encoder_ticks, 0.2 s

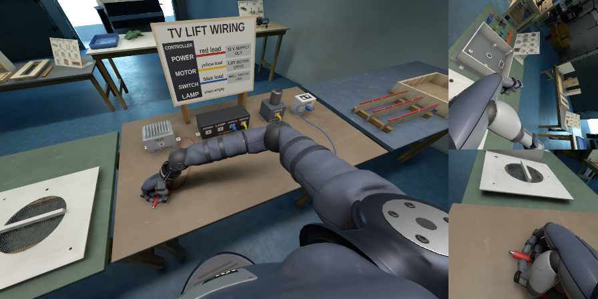R joints 69 17 -96 92 78 -38 20, 425 123 -4, -32 17 -93, 48 87 0, 2, tips 18 34 106, 18 59 108, 6 43 74, -10 40 66, -21 39 59. L joints 30 105 4 133 -127 90 0, 451 470 479, 99 10 -11, 13 -91 40, 96, tips 15 12 123, 21 -106 124, 4 -106 125, -13 -107 122, -28 -104 102. Torso joints 695. Base. Head -22 49. Camera 122 -29 563, 61 -24 -76, -37 -93 0
2829,2241,961,3099,2931,1610,2271,2,18,34,106,18,59,108,6,43,74,-10,40,66,-21,39,59,2384,3242,2091,3558,606,3070,2051,96,15,12,123,21,-106,124,4,-106,125,-13,-107,122,-28,-104,102,695,0,0,2048,1800,2609

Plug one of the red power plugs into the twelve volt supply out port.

2828,2241,960,3099,2930,1611,2271,0,20,49,97,22,43,98,6,43,71,-10,40,63,-20,39,56,2384,3243,2091,3558,606,3070,2051,96,15,12,123,21,-106,124,4,-106,125,-13,-107,122,-28,-104,102,695,0,0,2048,1800,2609
